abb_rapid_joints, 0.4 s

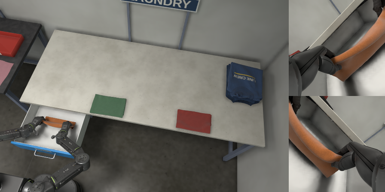R joints 63 39 -92 100 8 -52 82, 589 -102 703, 31 6 -95, 93 17 32, 4, tips 13 30 105, 17 47 106, 3 46 105, -11 40 102, -23 41 92. L joints 57 39 -85 100 7 -53 77, 588 105 703, 31 -5 -95, -93 16 -32, 1, tips 13 -34 103, 17 -48 106, 3 -48 106, -11 -42 103, -23 -42 92. Torso joints 584. Base. Camera 104 -808 2467, 45 7 -89, 19 -98 2
T_ROB_R: MoveAbsJ [63.2,39.0,-92.2,99.6,7.8,-51.9,82.1], vmax, fine, tool0;
T_ROB_R: g_MoveTo 3.9;
T_ROB_R: Set_thumb [12.6,30.2,104.9];
T_ROB_R: Set_index [17.2,47.1,106.3];
T_ROB_R: Set_middle [2.9,46.2,104.8];
T_ROB_R: Set_ring [-10.9,40.5,102.3];
T_ROB_R: Set_little [-22.9,41.2,91.5];
T_ROB_L: MoveAbsJ [57.3,39.2,-84.7,100.1,7.2,-53.3,76.6], vmax, fine, tool0;
T_ROB_L: g_MoveTo 1.3;
T_ROB_L: Set_thumb [13.0,-34.2,103.4];
T_ROB_L: Set_index [17.2,-48.5,105.9];
T_ROB_L: Set_middle [2.9,-47.7,105.6];
T_ROB_L: Set_ring [-10.9,-42.0,102.7];
T_ROB_L: Set_little [-23.0,-42.1,91.9];
Set_torso [583.6];
Set_base [0.0,0.0,0.0];

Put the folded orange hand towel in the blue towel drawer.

T_ROB_R: MoveAbsJ [63.3,38.7,-93.5,99.9,14.3,-53.2,79.2], vmax, fine, tool0;
T_ROB_R: g_MoveTo 0.0;
T_ROB_R: Set_thumb [16.7,63.6,87.4];
T_ROB_R: Set_index [16.3,26.0,96.5];
T_ROB_R: Set_middle [3.7,37.9,100.8];
T_ROB_R: Set_ring [-10.5,39.9,102.0];
T_ROB_R: Set_little [-22.8,41.1,91.5];
T_ROB_L: MoveAbsJ [57.4,39.0,-85.9,100.2,13.4,-54.9,73.9], vmax, fine, tool0;
T_ROB_L: g_MoveTo 0.0;
T_ROB_L: Set_thumb [17.0,-63.0,87.4];
T_ROB_L: Set_index [16.5,-28.6,96.8];
T_ROB_L: Set_middle [3.8,-38.2,101.1];
T_ROB_L: Set_ring [-10.5,-41.0,102.3];
Set_base [0.0,0.1,0.0];
